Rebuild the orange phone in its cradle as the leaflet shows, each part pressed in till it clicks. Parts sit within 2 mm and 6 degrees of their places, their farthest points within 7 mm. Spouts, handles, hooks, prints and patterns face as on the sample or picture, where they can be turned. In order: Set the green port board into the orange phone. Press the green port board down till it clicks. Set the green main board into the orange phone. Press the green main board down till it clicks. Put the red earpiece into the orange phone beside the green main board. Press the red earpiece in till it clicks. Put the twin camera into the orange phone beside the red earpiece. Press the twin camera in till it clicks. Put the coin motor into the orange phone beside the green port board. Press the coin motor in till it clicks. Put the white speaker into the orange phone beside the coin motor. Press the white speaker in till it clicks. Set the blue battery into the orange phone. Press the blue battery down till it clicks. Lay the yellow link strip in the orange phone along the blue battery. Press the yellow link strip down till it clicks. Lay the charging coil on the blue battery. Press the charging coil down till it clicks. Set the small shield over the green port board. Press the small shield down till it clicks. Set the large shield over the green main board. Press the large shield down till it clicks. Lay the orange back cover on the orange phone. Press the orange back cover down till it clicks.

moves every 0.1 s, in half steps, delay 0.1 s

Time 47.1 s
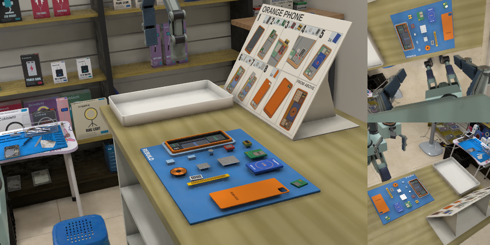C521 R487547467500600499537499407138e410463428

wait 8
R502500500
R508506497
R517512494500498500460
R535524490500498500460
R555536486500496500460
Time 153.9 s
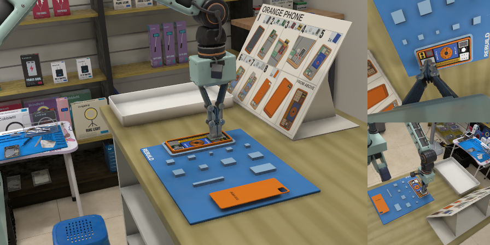C521 R512606512500600500405500468000e439500483

R500504500
hold
hold
R500494500
R500484498500498500500
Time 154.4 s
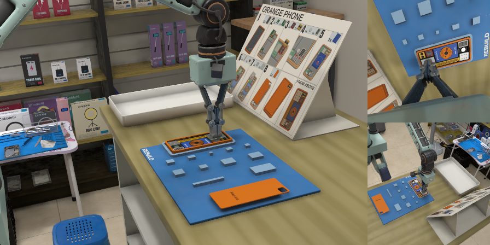C521 R512606512499600499405499468000e438500482

R501480492500494500500
R502484480500486500540
R506486459500474500540
R509486439500462500540
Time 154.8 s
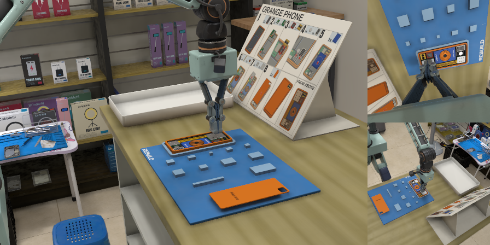C521 R512602509500600499408499460000e438497480

R512490422500450500540
R515492414500444500540
R514494410500442500539
R514494410498440500500
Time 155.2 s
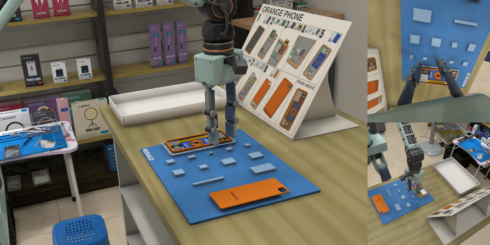C521 R515600492500600500429500429051e440490471

R514496408498440500500
R512498410500440500500e515482454
R514502410500440500500
R512504410498442500500
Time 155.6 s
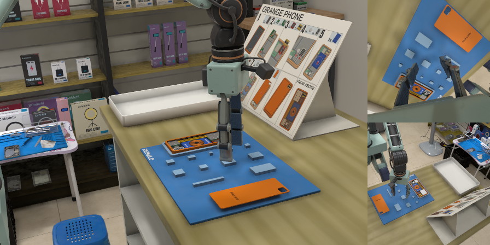C521 R518599472500600500469500405069e443484460

R514506410498442500500
R514508410498442500500
R511508420500448500500
R511508432500454500500
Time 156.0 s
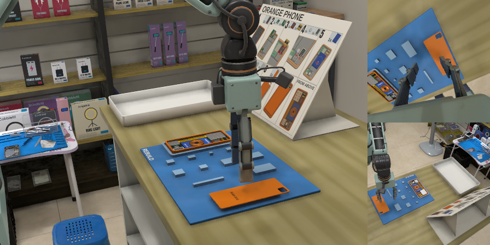C521 R521601452500600499512499401069e448482449

R507510451498468500500
R503512472498482500500
R501510488500492500500
R502508496
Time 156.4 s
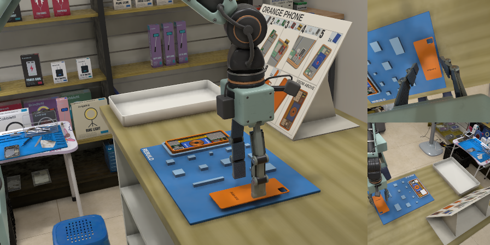C521 R522603443500600500533500405069e451482442

hold
hold
hold
hold
hold
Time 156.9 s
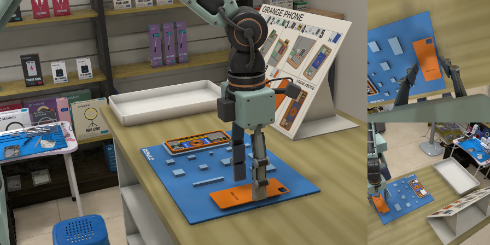C521 R522604443500600500533500406069e451482442

R500504502
R500508502
R500510502
R500510500
R500508498
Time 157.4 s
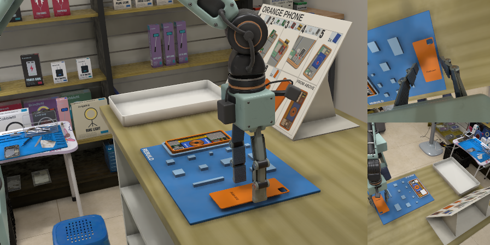C521 R522605443500600500533500406069e452483442

R500506500
hold
hold
R500500500500500500487
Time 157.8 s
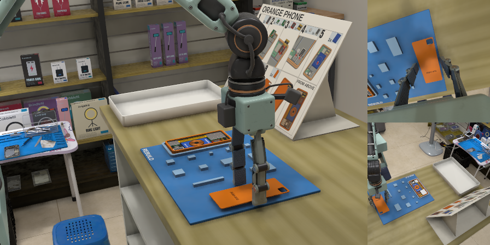C521 R522606443500600500533500406069e453483443

hold
hold
hold
R500498498
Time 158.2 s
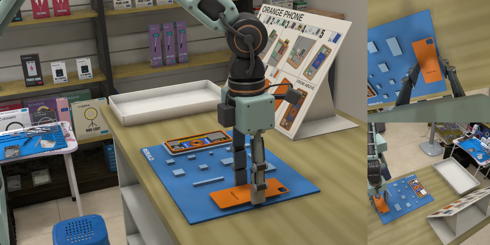C521 R522606443500600500533500406058e453483443

R500490498500500500497
R500482502
R497480510
R492482521
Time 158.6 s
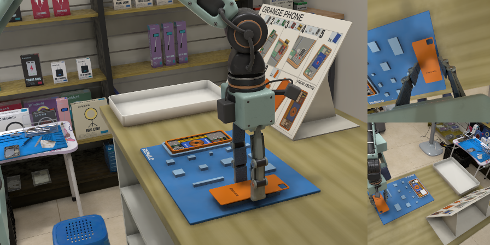C521 R522604443500600500533500405058e452482442

R485484544
R481488564
R475490581
R472490590
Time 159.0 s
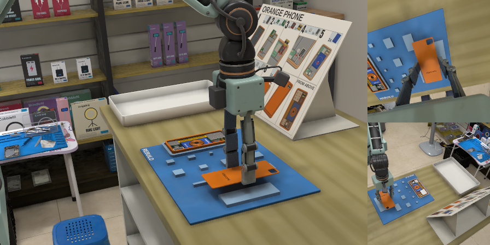C521 R519601454500600500533500405058e448481445

R470492596
R470494598
R468498594
R468502596e482510542
